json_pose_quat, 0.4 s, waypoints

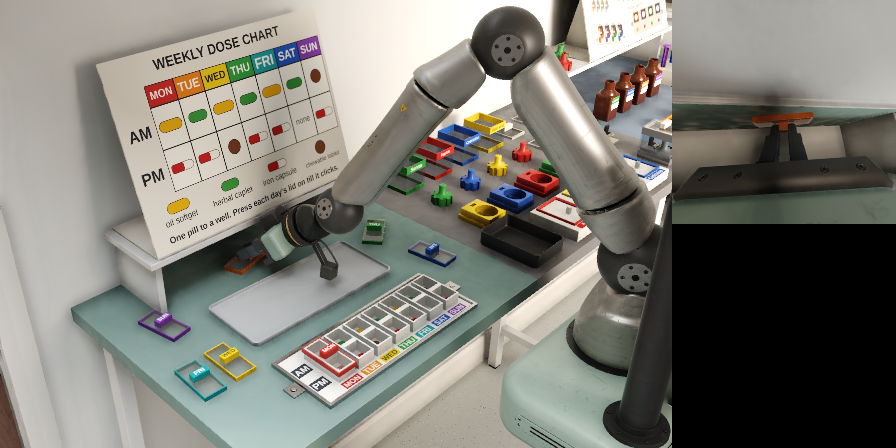R 593 313 875, 77 26 -58, -32 95 0, 11. Base. Camera -356 1006 1616, 62 -60 -51, -70 -72 -1
{"arm": {"position": [0.593, 0.313, 0.875], "rotation": [0.454, -0.142, 0.876, 0.076], "gripper": 0.011}, "base": [0.000, 0.000, 0.000]}

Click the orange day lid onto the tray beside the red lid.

{"arm": {"position": [0.552, 0.308, 0.894], "gripper": 0.007}}
